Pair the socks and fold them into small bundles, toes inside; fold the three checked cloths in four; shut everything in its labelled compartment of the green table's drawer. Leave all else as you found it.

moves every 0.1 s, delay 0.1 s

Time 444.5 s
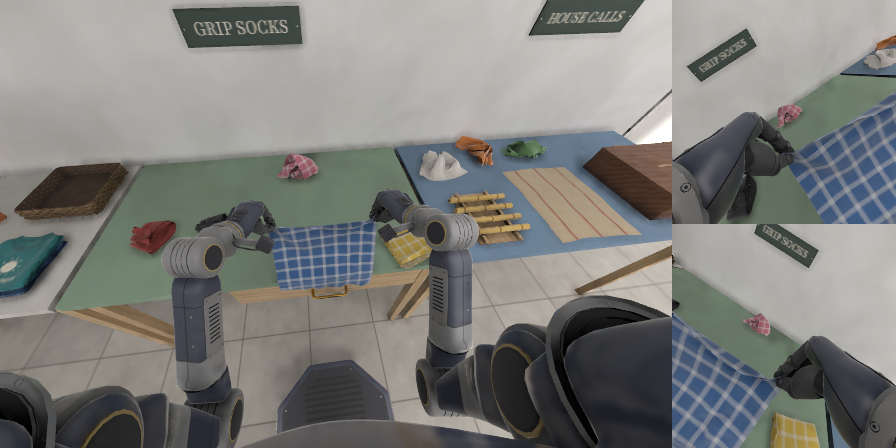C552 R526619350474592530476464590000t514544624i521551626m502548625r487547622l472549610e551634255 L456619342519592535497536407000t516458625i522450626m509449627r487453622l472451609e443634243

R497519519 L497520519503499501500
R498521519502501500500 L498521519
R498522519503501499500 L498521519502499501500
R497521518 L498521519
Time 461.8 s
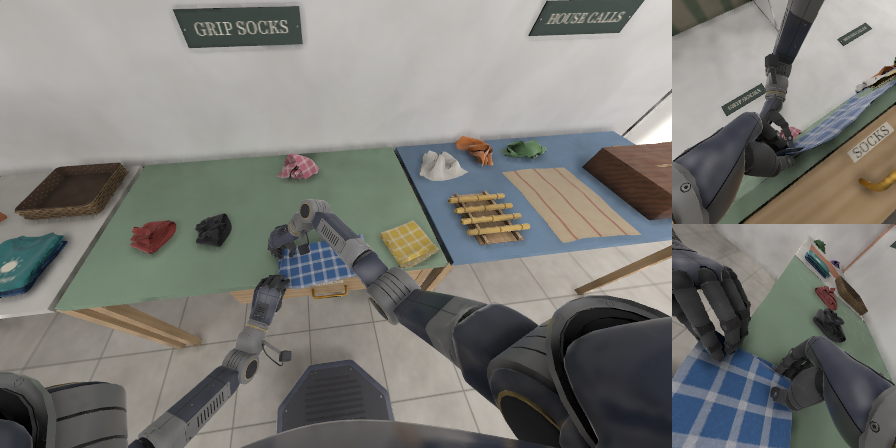C552 R455669350498600500400498497020t516528625i521561626m504564625r488564622l472566609e530617294 L459670323522556580485583446001t515462626i521447626m504445627r488446622l472444609e410621215

R504503498t499508499i500493499m500494500r500494500l501495500 Lt500496499i500504499m500508499r500505500l500505500
R504503499i500493500m500494500r500494500l501495500 Lt501491497i500506498m500504498r500505500l500505500
R505502499t500506500m500494500r500494500l500495500 Lt502477492i499513495m501508495
R505502499500500499500t500506500i500494499m500494500r500494500l500495500 Lt504465485i498519492m501510494
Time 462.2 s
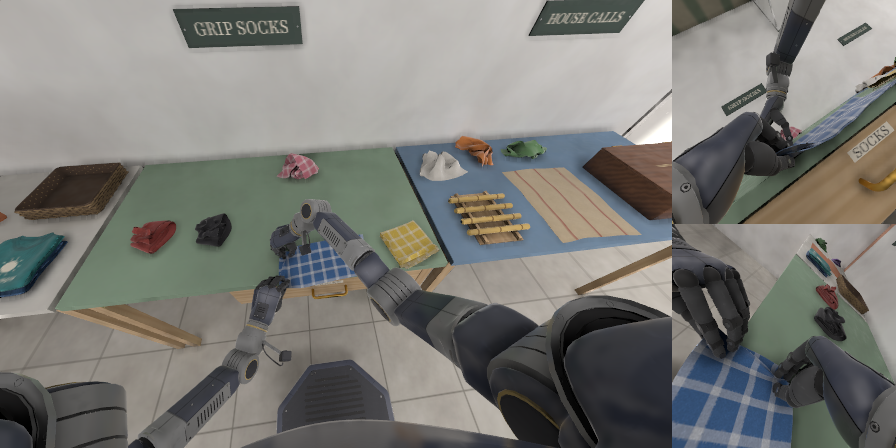C552 R457669349499600500400499497006t515534625i521553626m504558626r488556622l473559609e531617294 L459670323522556580485583446000t515462626i522449626m504447627r487452622l472450609e410621214

R505503499t500506499i500494498m500494499r500494500l500495500 Lt504461481i497521490m501513493
R505503499t500508499m501493499r500494499l500495500 Lm501513493
R505503499t500504499i499497499m501493499l500495500
Rt501504499i499498499m500497499l500495500
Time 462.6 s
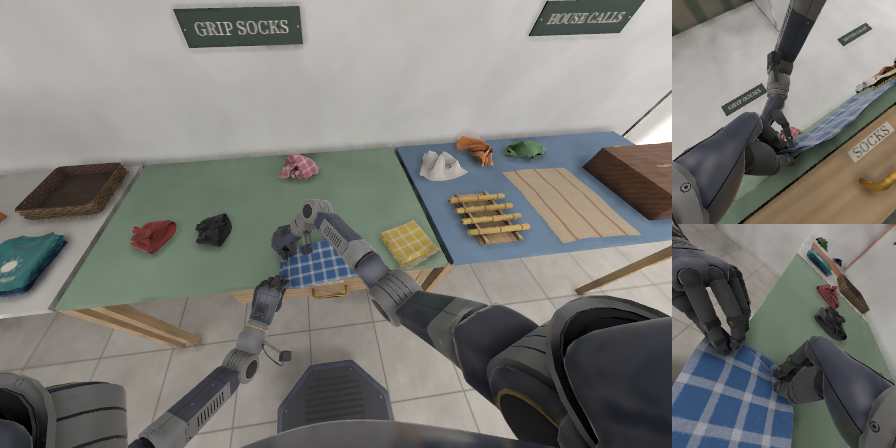C552 R458669349499600500400499497001t514536626i522551626m504553626r488548622l472553609e531618293 L459670323522556580485583446000t514461626i521449626m504446627r488453622l472452609e410621215

Rt502515495i499491497m500495497r500499500
Rt503527489i498485494m500493496
R503503500500500499500t505537482i497479490m501489494
hold
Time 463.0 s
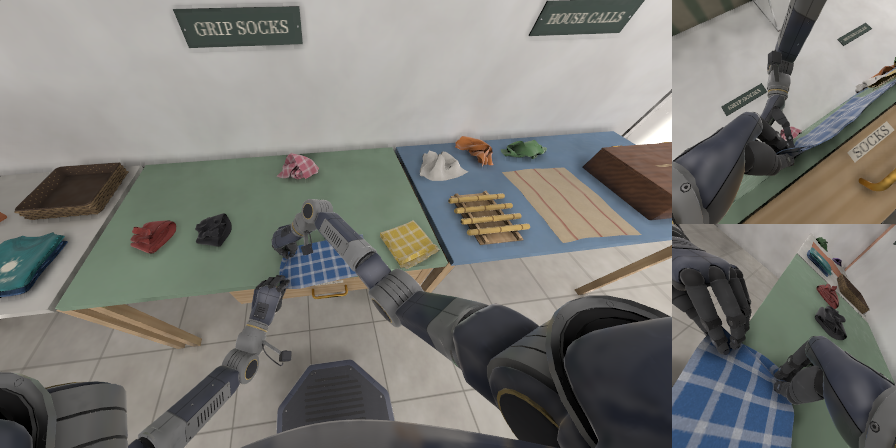C552 R458669349499600500400499497000t513537625i519550625m503552626r488547621l472549609e532618293 L459670323522556580485583446000t514461626i521449626m504446627r488453622l472452609e410621215

Rt506536483
hold
hold
R504501499500500500500 L502498499499500503500
R505498499500500501500i497480491 L504495500498500506500
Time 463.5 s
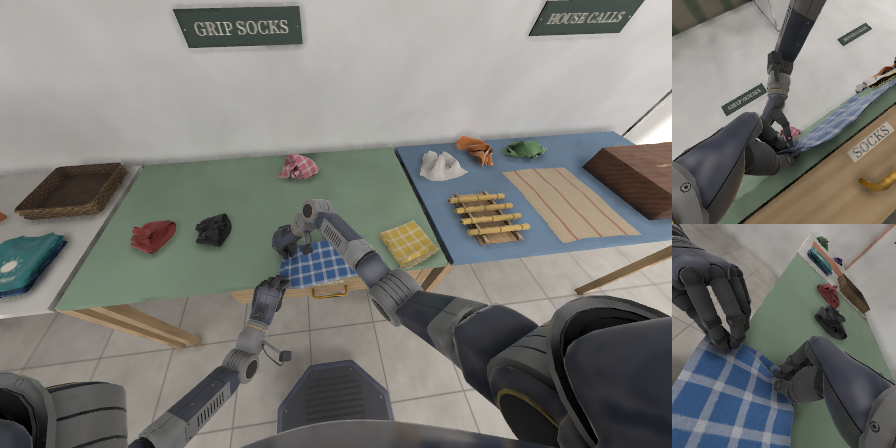C552 R458669350500600500400500497000t514538625i522550626m503553626r488547621l472549609e531618293 L459670323522556580484583446000t514461626i521449626m504446627r488453622l472452609e410621215

R506495500500500502500 L505491500497500509500
R506492500500500502500 L507489500496500511500
R507491500500500502500 L508489501496499512500
R507490501500500502500 L508489501496499513500
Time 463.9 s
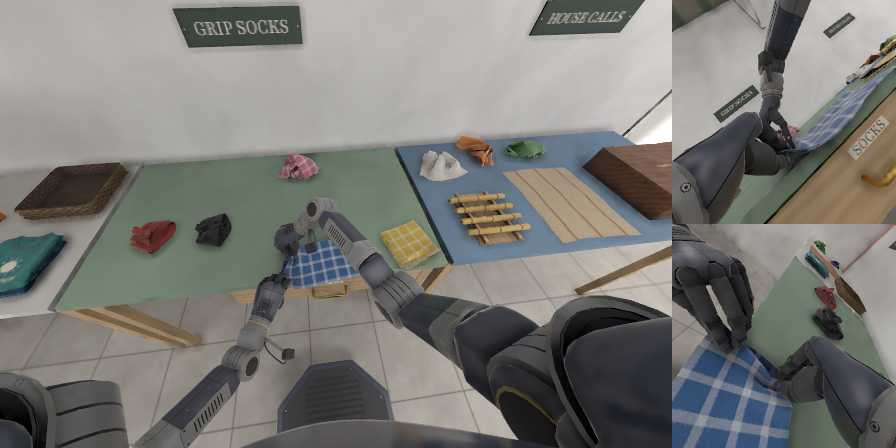C552 R460667349497600500400497497000t514538625i521550626m503552626r488547621l472549609e533619292 L461667323513563577473577442000t514461626i521449626m504446627r488453622l472452609e411620210

R506490501500500502500 L508489500496500513500
R506490500500500502500 L508489500496500513500
R506490500500500503500 L507489501496499513500
R506491501500500503500 L507488501496499513500
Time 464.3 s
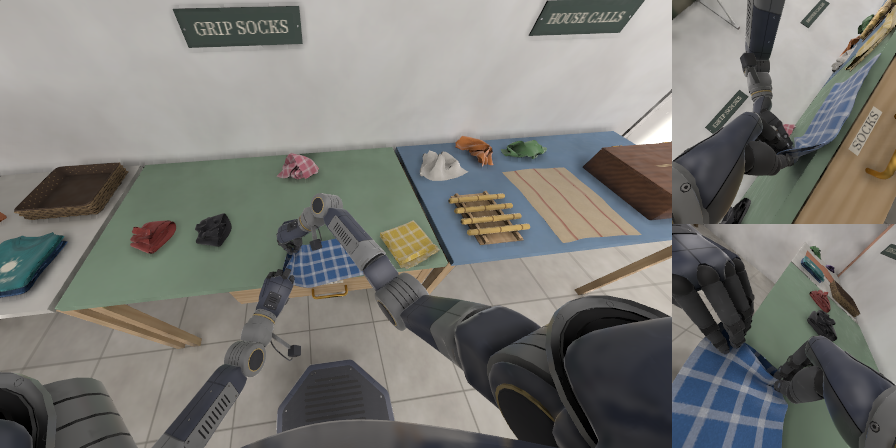C552 R463663350494600500400494497000t514538625i521550626m503552626r488547621l472549609e535620292 L464663324499568573459566437000t514460626i521449626m504446627r488453622l472452609e420621204

R506492500499500502500 L508489500496500513500
R506491500500500502500 L507490501496500512500
R505492500500500502500 L505492501497500509500
R503495500 L503493500498500507500
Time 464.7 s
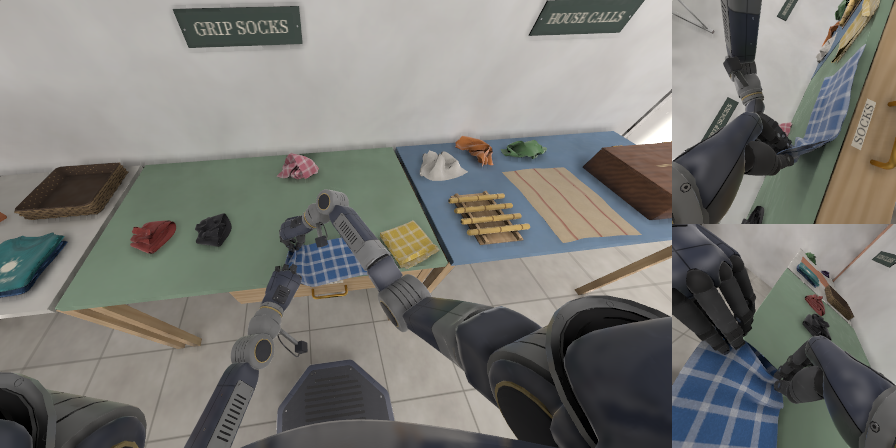C552 R465659350490600500401490497000t514538625i521550626m503552626r488547621l472549609e536620291 L466658324486571569448554433000t514460626i521449626m504446627r488453622l472452609e439622198

R501497500 L502496500498500504500
hold
hold
hold
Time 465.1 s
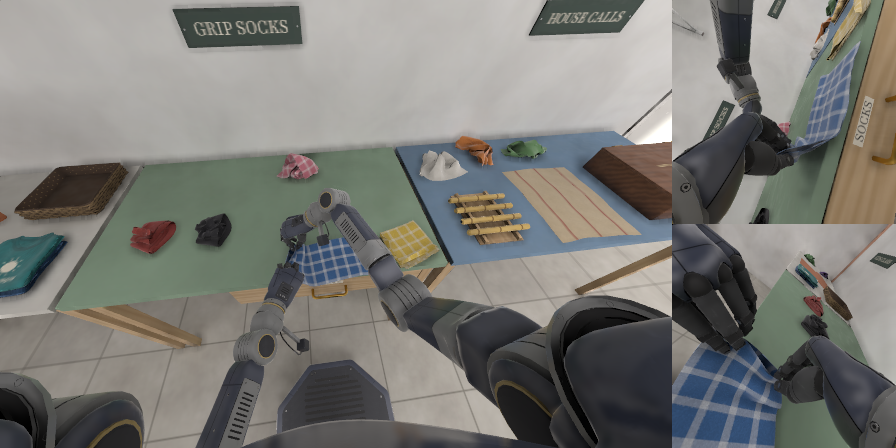C552 R465658351490599500401490497000t514538625i521550626m503552626r488547621l472549609e537620291 L467657325482572567446550432000t514460626i521449626m504446627r488453622l472452609e448622198

hold
hold
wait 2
R503495500500500501500 L504495499500502503500
R506490500 L507489500499504505500
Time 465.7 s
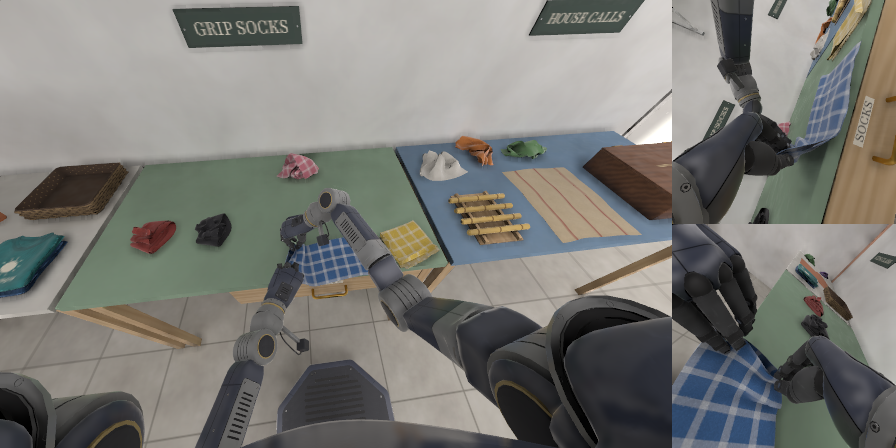C552 R465658351490599499401490497000t514538625i521550626m503552626r488547621l472549609e537620291 L467657325482572567445550433000t514460626i521449626m504446627r488453622l472452609e448622198

R510486501500500502500 L511485501498505508500
R513484502500500502500 L515482502497507510500
R515485502500500502500 L517482502497508511500e521502508
R515486502500500502500 L517483502497508512500e516503510
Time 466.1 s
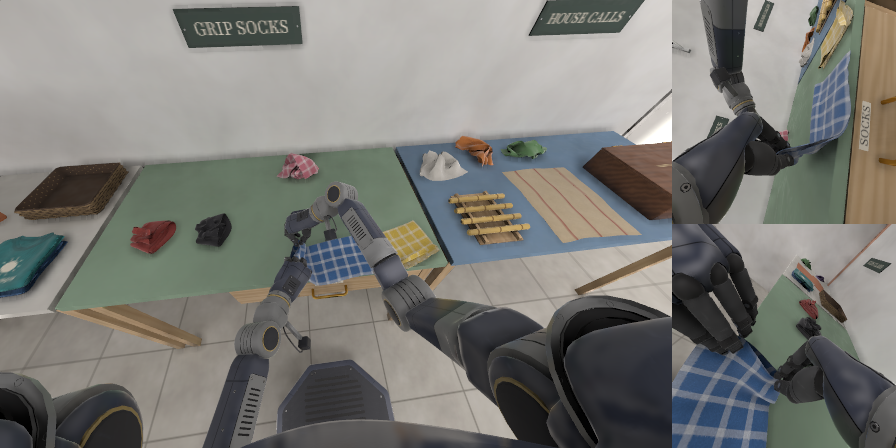C552 R469652352487599500401487497000t514538625i521550626m503552626r488547621l472549609e538621291 L472650326479572567433540437000t514460626i521449626m504446627r488453622l472452609e455622199

R516487503500500502500 L518486502497509512500e510505513
R516488503500500503500 L519487503497509511500
R517491503 L520489503497508511500
R517493503500500502500 L520491503497508511500
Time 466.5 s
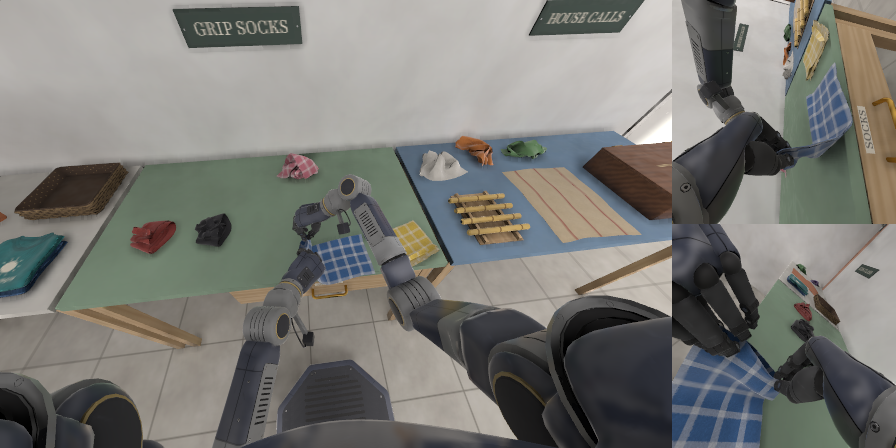C552 R476647353483599500401483497000t514538625i521550626m503552626r488547621l472549609e541621291 L480644327475570566420523445000t515460626i521449626m504446627r488453622l472452609e460624204

R518494503500500502500 L521494503498509511500
R518495503500500503500 L522496503497509511500
R519497503500500504500 L522497504497508511500
R519500503499500505500 L522498504497507511500
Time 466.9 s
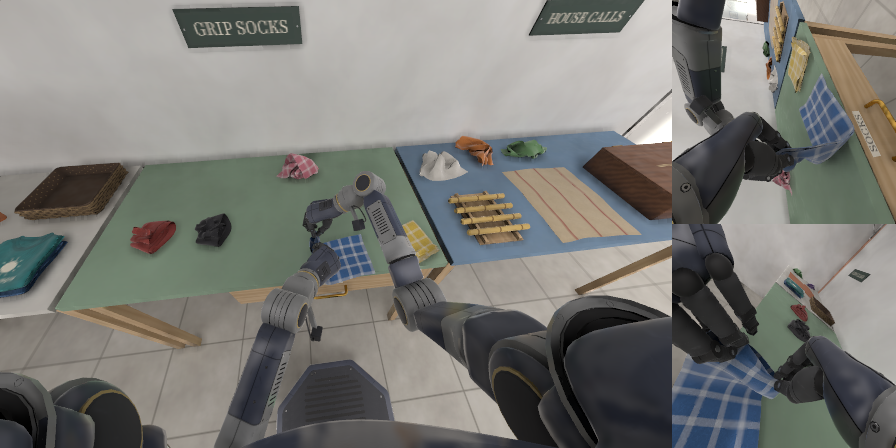C552 R484645355479598500402479497000t514538625i521550626m503552626r488547621l472549609e544622291 L489642329471569567411506455000t515460626i521448626m504446627r488453622l472452609e457629214

R517501503499500505500 L521500503496506510500
R514502502500500505500 L516505501496504509500
R513503502500500505500 L513506500497503509500e449493576
R517504502500500506500 L519505502497504509500e471485575
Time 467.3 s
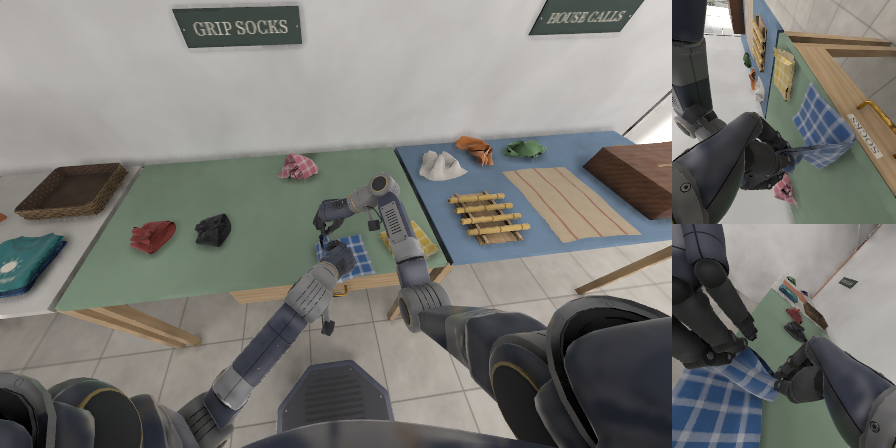C552 R491645356471596499404471497000t514538625i521550626m503552626r488547621l472549609e546623289 L497643330465567566408490462000t515460626i521448626m504446627r488453622l472452609e438634239

R521506503500500508500 L525506504496505511500
R524508504500500509500 L529508504496505512500
R524510504500500508500 L528509504496505511500
R519509503499500506500 L523509503496504509500
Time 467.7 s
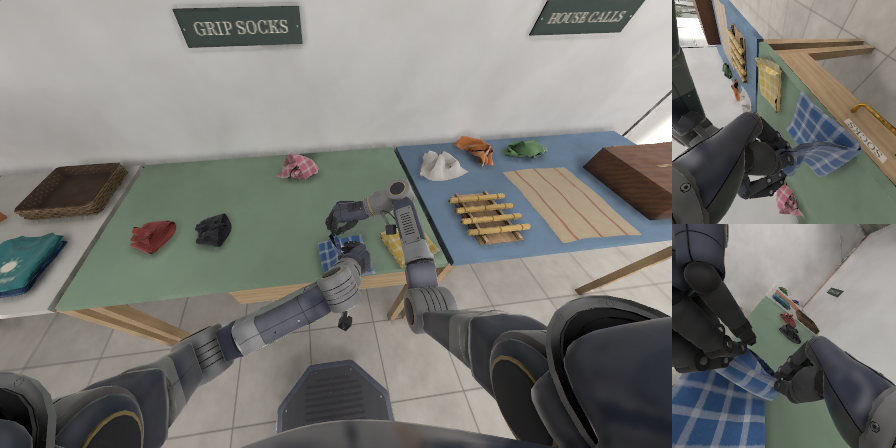C552 R500648358460592499408460498000t514538625i521550626m503552626r488547621l472549609e549624288 L507646332458563565409472469000t515460626i521448626m504446627r488453622l472452609e434627268

R514507502500500505500 L517507502497503507500
R507504501500500503500 L510504500499502504500
hold
hold
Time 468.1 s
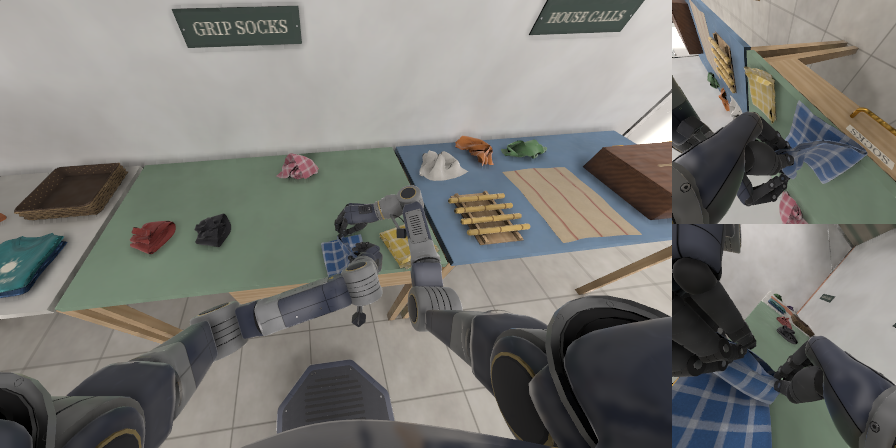C552 R505651359454589498411454498000t514538625i521550626m503552626r488547621l472549609e551623288 L513649333454562564411462473000t515460626i521448626m504446627r488453622l472452609e440622278

R499499499
hold
hold
hold
hold
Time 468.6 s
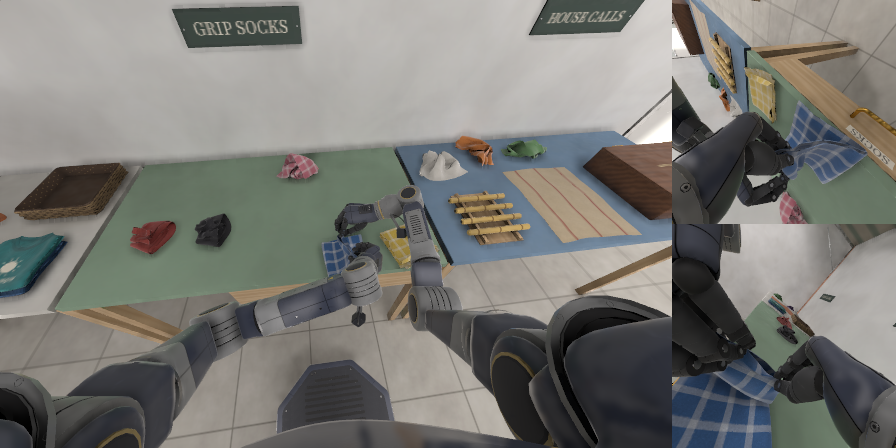C552 R505651359455589499411455498000t514538625i521550626m503552626r488547621l472549609e551623288 L513649333455562564411463473000t515460626i521448626m504446627r488453622l472452609e440622278

hold
hold
hold
hold
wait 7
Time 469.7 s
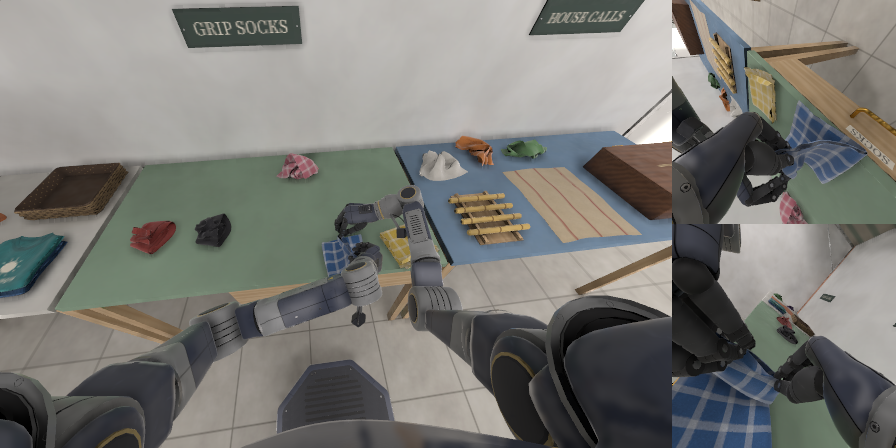C552 R505651359455589499411455498000t514538625i521550626m503552626r488547621l472549609e551623288 L513649333455562564411463473000t515460626i521448626m504446627r488453622l472452609e440622278

hold
hold
hold
hold
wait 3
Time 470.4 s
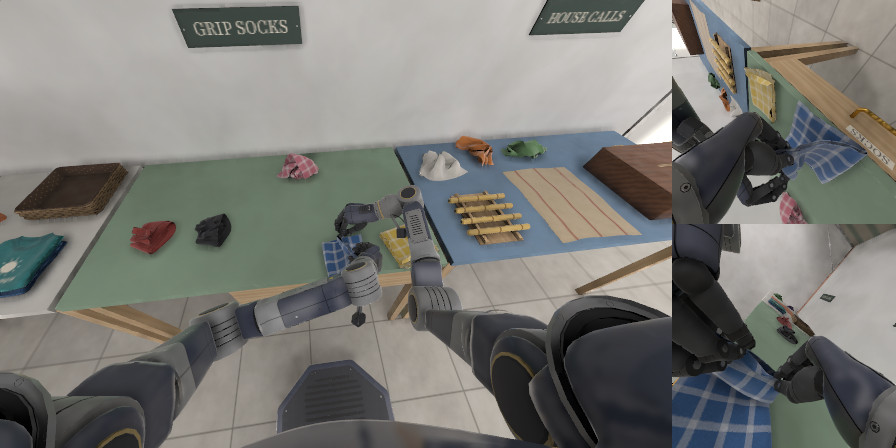C552 R505651359455589499411455498000t514538625i521550626m503552626r488547621l472549609e551623288 L513649333455562564411463473000t515460626i521448626m504446627r488453622l472452609e440622278

hold
hold
hold
hold
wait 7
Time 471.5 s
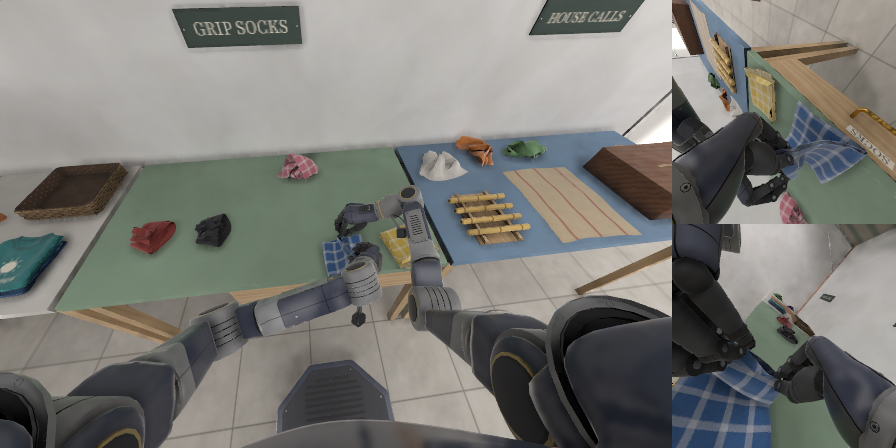C552 R505651359455589499411455498000t514538625i521550626m503552626r488547621l472549609e551623288 L513649333455562564411463473000t515460626i521448626m504446627r488453622l472452609e440622278

hold
hold
hold
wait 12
R502501500500500501500 L502502499499501501500
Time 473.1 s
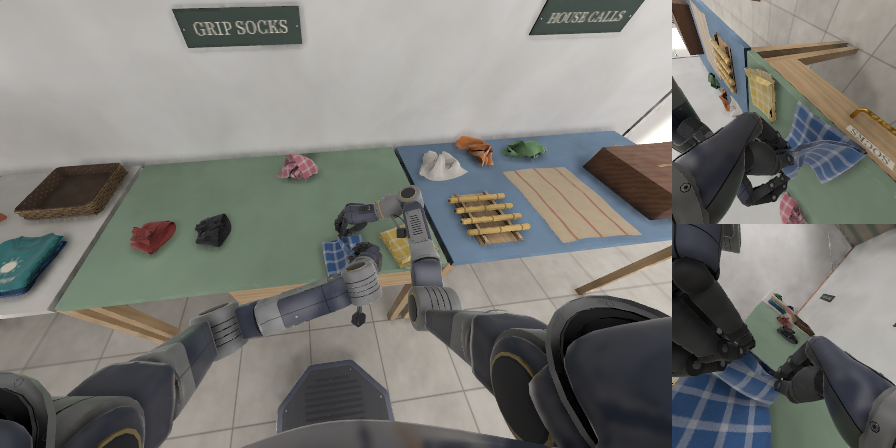C552 R505651359455589499411455498000t514538625i521550626m503552626r488547621l472549609e551623288 L513649333455562564411463473000t515460626i521448626m504446627r488453622l472452609e440622278

R504504500500500502500 L505505499499501503500
R506507501500500504500 L508508500499501504500
R508509501500500505500 L510511500498501505500
R509510501501500504500 L511512500498501506500
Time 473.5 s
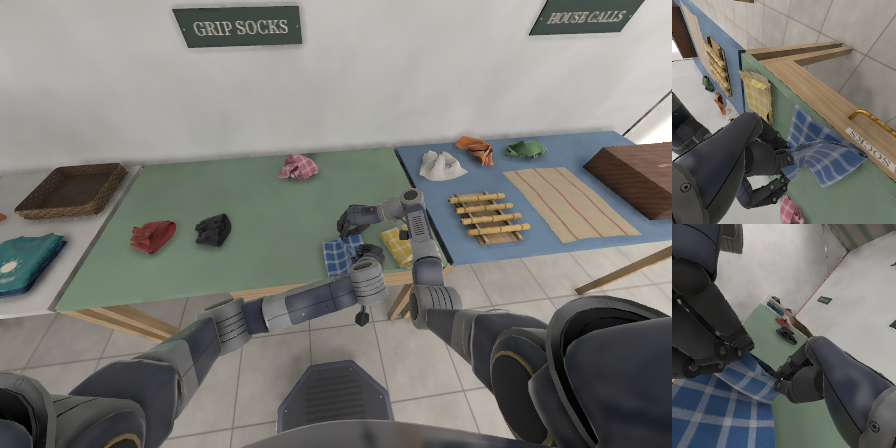C552 R507654359451587498413451498000t514538625i521550626m503552626r488547621l472549609e552623289 L516652334453561564413458475000t515460626i521448626m504446627r488453622l472452609e443621280

R509510502501500504500 L511512500499501506500
R508510502500500505500 L511511500499501506500
R508511502500500505500 L511511500498501505500
R509511502500500505500 L512512500498502505500
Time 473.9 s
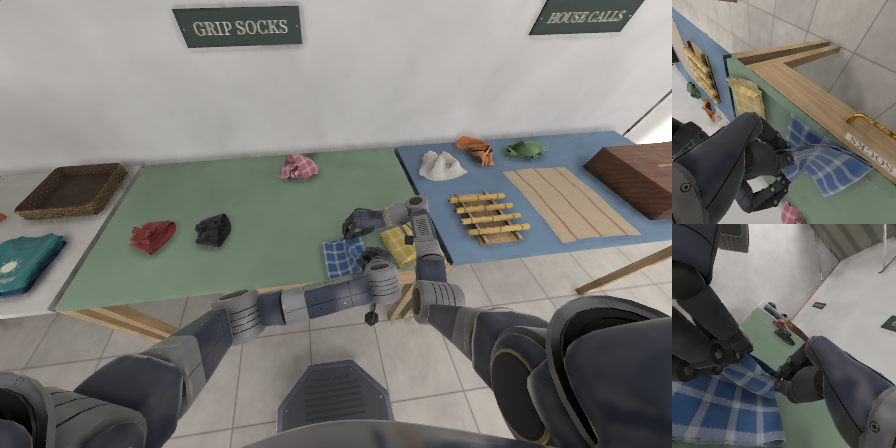C552 R511658360445583498417445498000t514538625i521550626m503552626r488547621l472549609e553622290 L520657335448557563417449477000t515460626i521448626m504446627r488453622l472452609e450618284

R508510502500500505500 L512512499498502506500
R508510501500500505500 L512512499498501506500
R508509501500500504500 L511511499498501505500
R506507502501500503500 L509508498499501504500
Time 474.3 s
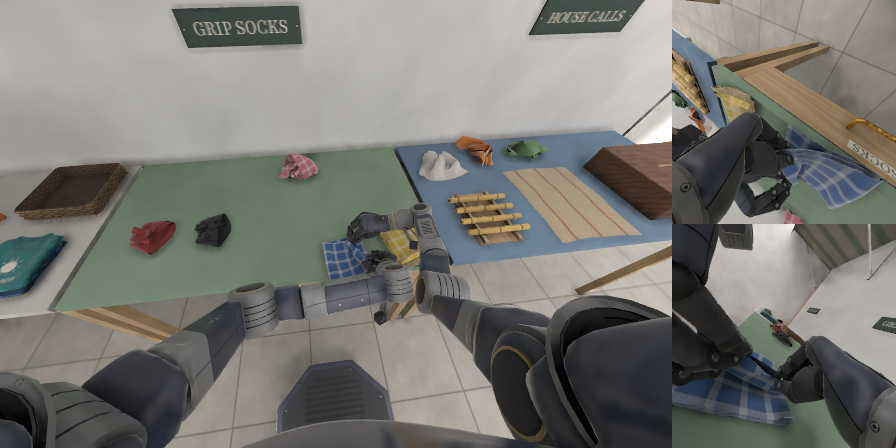C552 R515663361438579497421438498000t514538625i521550626m503552626r488547621l472549609e555619294 L525663335444554563422441480000t515460626i521448626m504446627r488453622l472452609e457615286

R503505501501501503500 L506506498499501503500
R501501501
L502500497
hold
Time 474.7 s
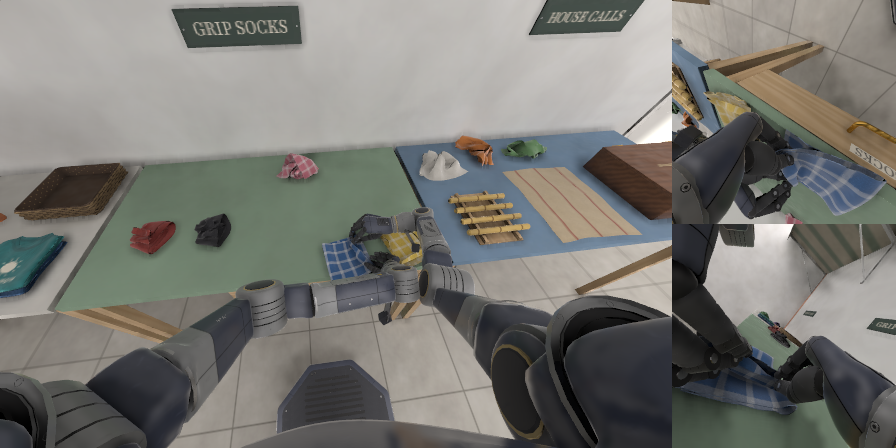C552 R516665361436576498424436498000t514538625i521550626m503552626r488547621l472549609e557617297 L527665336442552563424438481000t515460626i521448626m504446627r488453622l472452609e462613287

R498499500
hold
R499499500501500499500t504531485i498484492m501491495r500502500l500502500 L501500497500500499500t504468485i499518492m500510494r500498500l500498500
R500499500501500497500t502516493i499495497m501499498r500508501l499506500 L502500497500500497500t502486494i500504498m500501497r500493500l499491501
R502499500500500495500t501499498i500508500m501507499r500513501l500510500 L503500496501500496500t501505498i501496498m500491499r499481502l499485501
R503499499500500493500t501494500i500509500m501508500r500509500l500512500 L504499497501499494500t501512499i501488500m500490499r500487501l500484500
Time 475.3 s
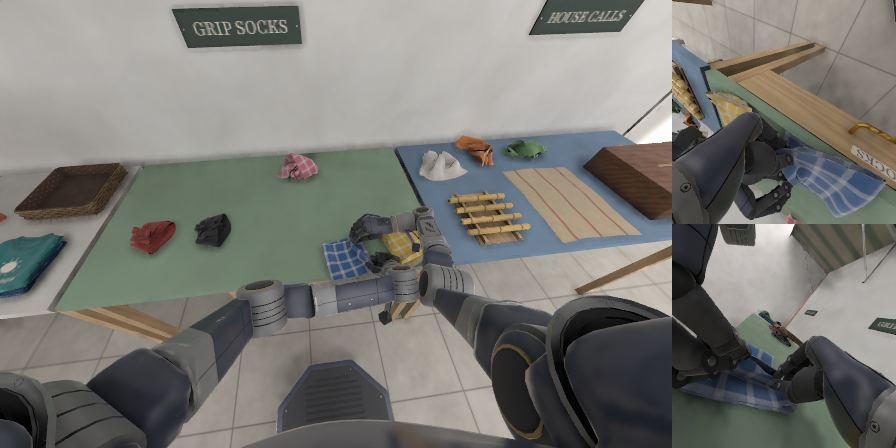C552 R517665361437578498422437498000t514538625i521551626m503553626r488549622l472551609e557617297 L527665336443553563423439481000t514460625i520447626m504445626r488451621l472449610e462614286

R504500499501500491500t500492501i500511500m501507500r500507499l500507500 L506499497501499493500t501513499i501484500m500491499r501493499
R505501497501500491500i500507500m500504500r500504500l501506500 L505499499502498494500i500490500m500496500r500496499l501495499
R506500497500500491500t500498500i500503500m500501500 L505500499502498494500t500503500i500498499r500497499
R506499498500500491500 L506500499502499493500i500502500
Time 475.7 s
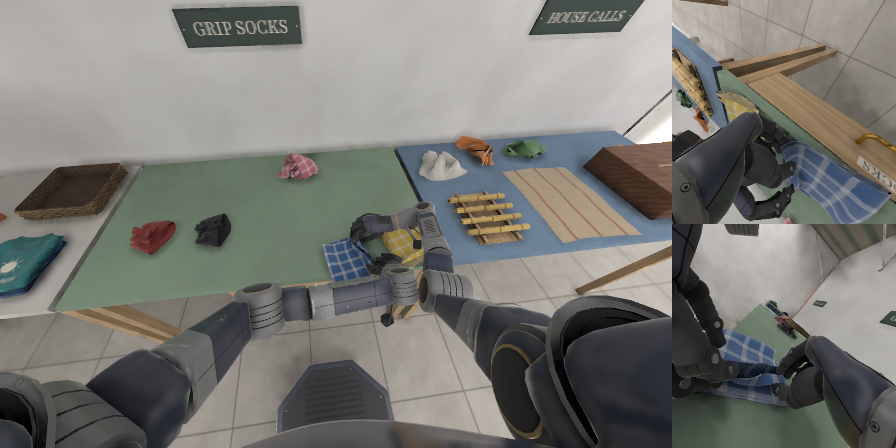C552 R519666361447585499415447497015t515532625i521562625m504562625r488560621l472562609e557619294 L530666335447557563418447478023t515471624i521433626m504435625r488437622l472433609e461615285

R507499498501500491500i500499500r500501500 L506499499502499493500t500499501i500502500
R508500497500501491500 L507499498501498493500
R509500498500502491500 L509500498501498492500
R509499498500501491500 L510500498501498492500
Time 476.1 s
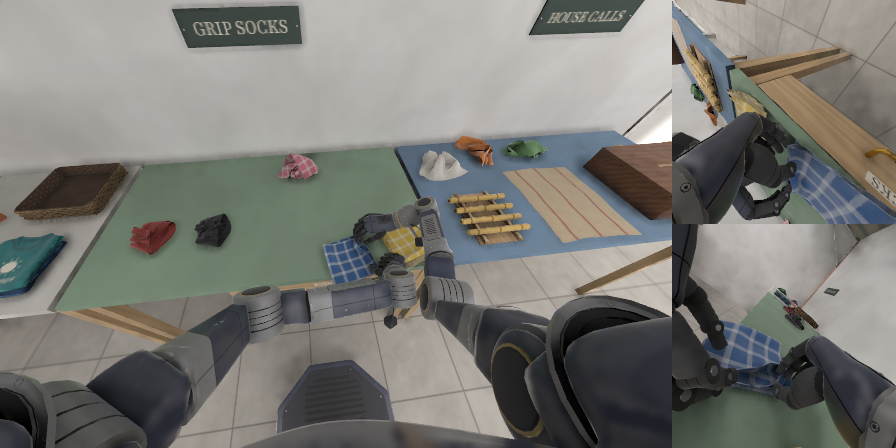C552 R523666361459591499409459498015t515532624i521562625m504562625r488562622l473564609e558621291 L533666335451561563414456475022t515472624i521435625m504435625r488435621l472433609e460616284

R508500497500501491500 L508500497501498493500
R507500497500502491500 L505499497501498492500
R507497498500502493500 L502497496501497492500
R506494498501503496500 L500495495500496492500
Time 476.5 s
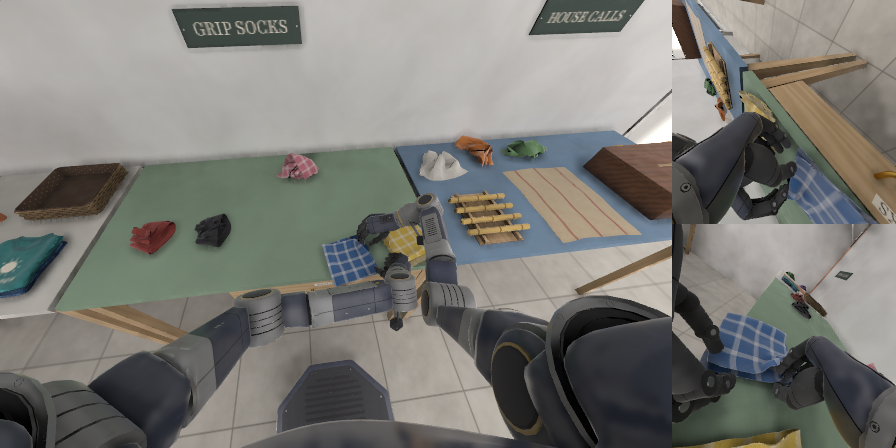C552 R528667360472596500404472500015t515532624i521562625m504562625r488562622l473564609e558622289 L537666334457565562410467472021t515471625i521435625m504435625r488435621l472433609e460617283

R505491498500504497500 L499491494499496492500e494502500
R505486498500504498500 L499487494499495493500
R505482499500504498500 L498482493499495493500
R504481498500504498500 L498480492499496493500
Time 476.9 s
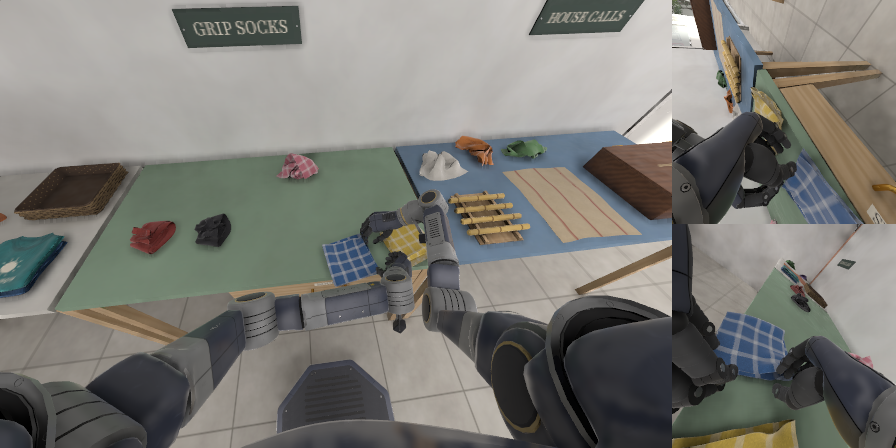C552 R531663360477597501403477505015t515532624i521562625m504562625r488562622l473564609e558624287 L538663332461571559409477466021t515471625i521435625m504435625r488435621l472433609e457618282

R503482498500503498500 L498481493499496494500
R502484499500502499500 L498484493499496495500
R501489499 L498490495
hold
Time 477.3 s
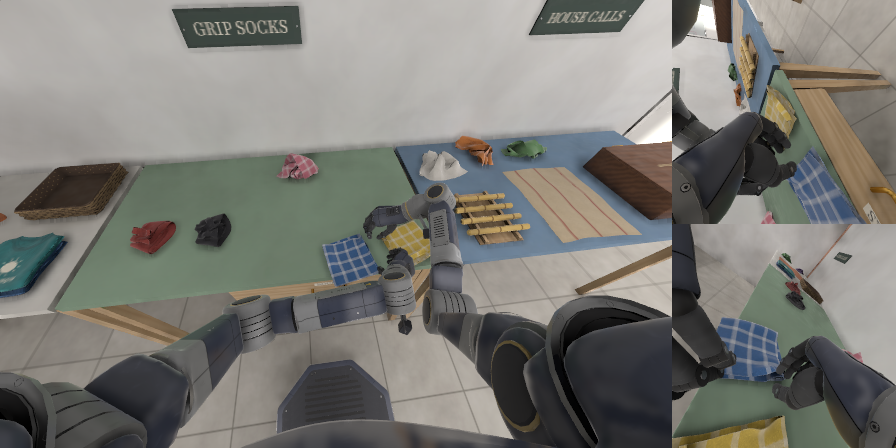C552 R533656360479598502403479510015t515532624i521562625m504562625r488562622l473564609e559624286 L538655329464575555409485461021t515471625i521435625m504435625r488435621l472433609e455620281

hold
hold
hold
R498499499 L499499499
hold
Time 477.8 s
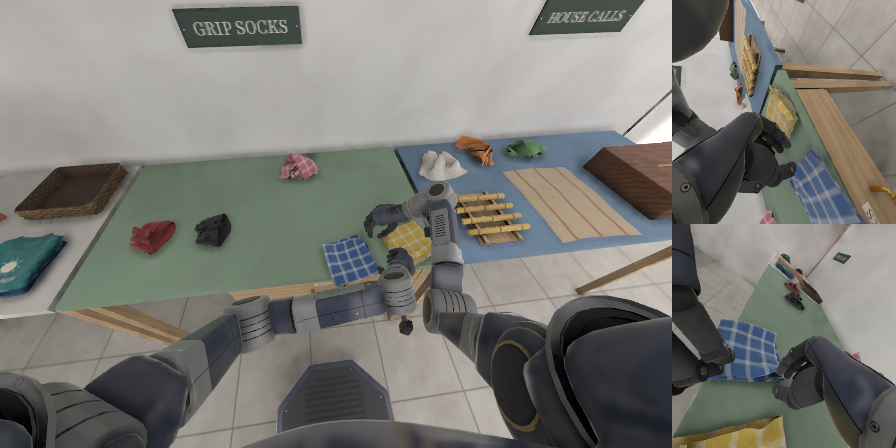C552 R533655360479598502403479510015t515532624i521562625m504562625r488562622l473564609e559624286 L537654329464576555409486461021t515471625i521435625m504435625r488435621l472433609e455620281

R498499499 L498499499
hold
hold
R499499499 L498499499500500499500t500501500i500499500m500499500r500499500l500499500
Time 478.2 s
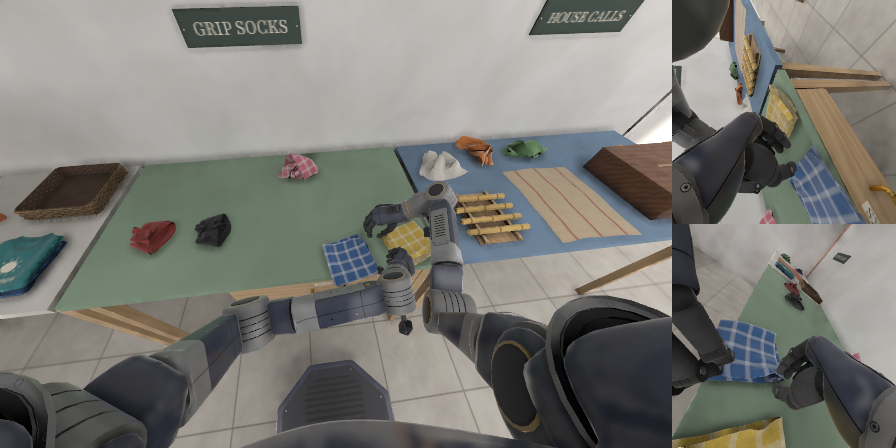C552 R532655360479598502403479510015t515532624i521562625m504562625r488562622l473564609e559624286 L537654329464576555409486461021t515471625i521435625m504435625r488435621l472433609e455620281

R498498499500501499500 L492495498499498497500t500509500i500491500m500491500r500490500l500491500
R497497498500502498500 L483490498499497494500l500491500
R495497497500503498500 L473485498498495491500i500493500m500493500
R493498496500504498500 L466482498497494489500t500503500
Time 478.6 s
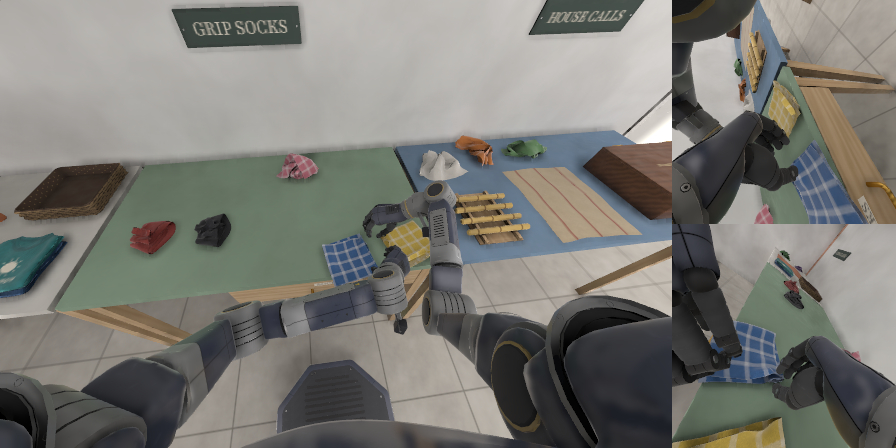C552 R532654359481598503403481512015t515532624i521562625m504562625r488562622l473564609e558624285 L532652328468579553410491458037t515479625i521427625m504427625r488426621l472425609e451622278

R492498495499504498500 L462481498497493488500
R492498495499504498500 L461482497497493488500
R491498495500505498500 L461484497497493488500
R490499494500505497500 L461486498497493488500
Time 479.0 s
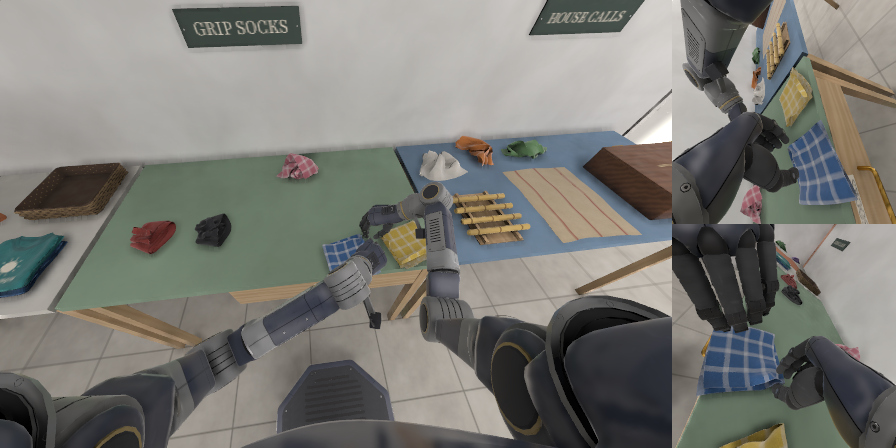C552 R529653358484599503403484519015t515532624i521562625m504562625r488562622l473564609e557626283 L516644328478586546414505449040t515480625i521426625m504426625r488425621l472424609e440629265

R490500494500504497500 L460488499497494489500
R489501494500505498500 L458490501497495490500
R486502492499506498500 L456491504498495491500
R484503490499507498500 L455492507498496492500
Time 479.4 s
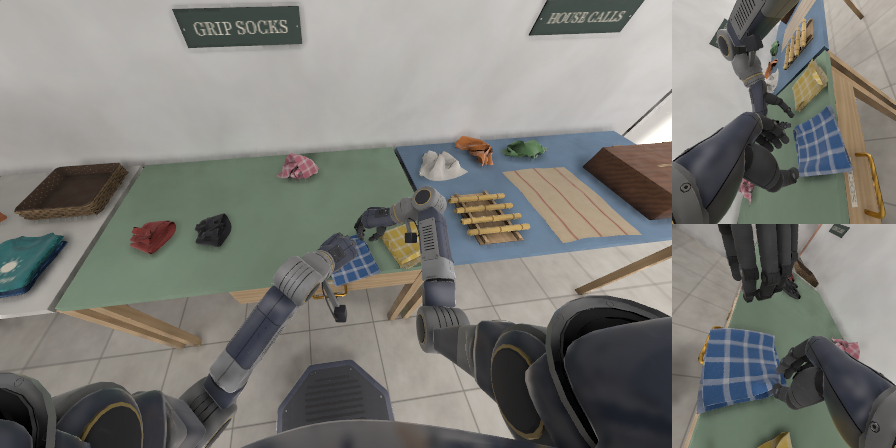C552 R524654356488599503404487526015t515532624i521562625m504562625r488562622l473564609e555628279 L499639328490591540421517441040t515480625i521426625m504426625r488425621l472424609e438633245

R483505489499507498500 L453493509497497492500
R482506488499507498500 L453494512497497492500
R483507489500507498500 L455495514497496492500
R484508490500507498500 L457495514497496492500
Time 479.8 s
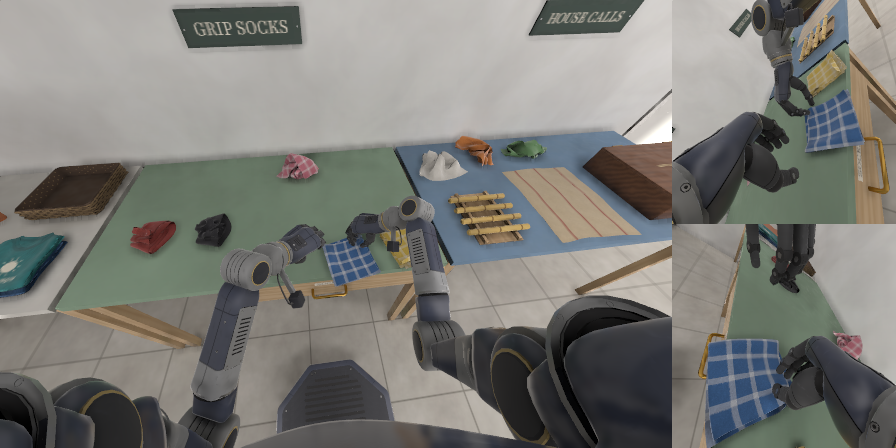C552 R517656352491600503407491537015t515532624i521562625m504562625r488562622l473564609e552631272 L479636333500593536427525436040t515480625i521426625m504426625r488425621l472424609e442634236

R486509491499507498500 L462495514497497492500
R489510492499506498500 L467495513497497492500
R493512494500505498500 L473496511498497493500e484498512
R496513496500504498500 L479496509499498494500e485498510
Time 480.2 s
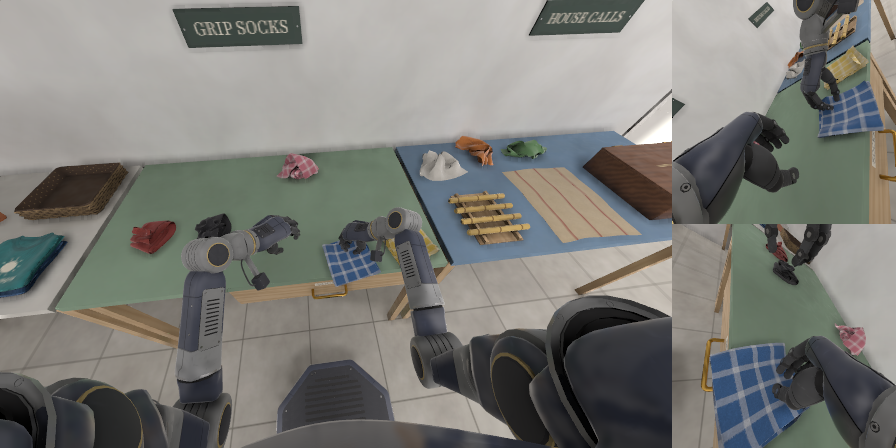C552 R512661348495600502411494546015t515532624i521562625m504562625r488562622l473564609e551632266 L464634339510594532433530432040t515480625i521426625m504426625r488425621l472424609e438634241

R498515498500503499500 L483497508499499494500e488498510
R499516498500502499500 L486497509499500494500e490497510
R501512499500502499500 L489498510499500495500
R502506502500502500500 L493498511499500496500
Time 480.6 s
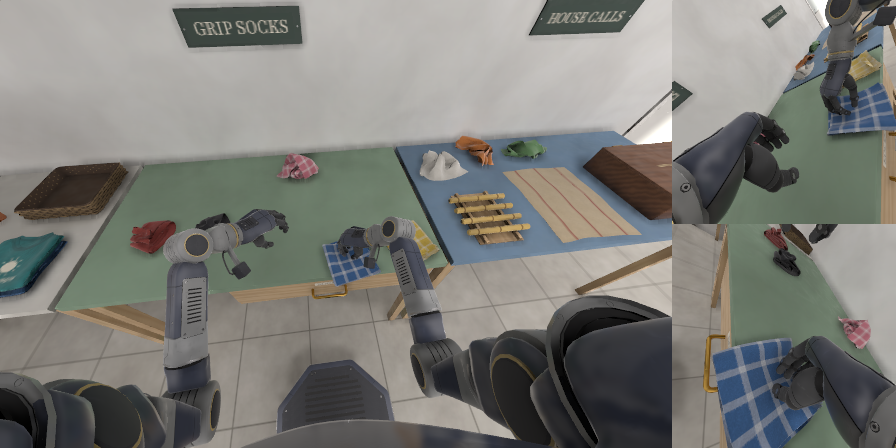C552 R511668347497600502413497550015t515532624i521562625m504562625r488562622l473564609e551633263 L456633344518593531437535431040t515480625i521426625m504426625r488425621l472424609e433633245

R507502508500503500500 L496498512500500497500
R512500513500503500500 L496497513500500498500
R515499517500503500500 L497497515500500498500
R515499519500503500500 L498498517500500498500
